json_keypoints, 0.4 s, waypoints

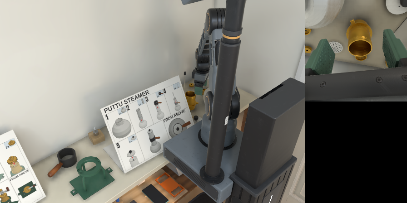R 364 -222 142, 0 1 -100, -48 87 1, 80. Base. Camera -506 782 1040, 63 -50 -60, -63 -77 -2
{"arm": {"points": [364.8, -223.0, 262.1, 388.5, -265.7, 141.7, 340.0, -178.3, 142.6]}, "base": [0.0, 0.0, 0.000]}

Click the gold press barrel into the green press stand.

{"arm": {"points": [408.7, -198.2, 217.2, 435.2, -240.6, 97.2, 382.5, -155.6, 97.2]}}
